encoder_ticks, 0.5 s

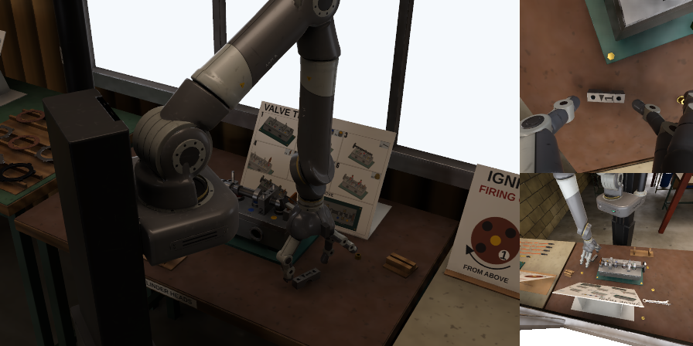R joints -7 48 0 133 -20 -1 20, 402 44 55, 0 0 -100, 99 14 0, 92, tips 0 -59 176, 30 125 157, 0 56 178, -30 125 157. Torso joints 932. Base. Camera -316 -1042 1078, 41 76 -51, 88 -47 0
1964,2597,2045,3562,1819,2031,2277,92,0,-59,176,30,125,157,0,56,178,-30,125,157,932,0,0,2048

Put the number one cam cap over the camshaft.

1947,2652,2031,3538,1836,1993,2287,92,0,-59,176,30,125,157,0,56,178,-30,125,157,932,0,0,2048
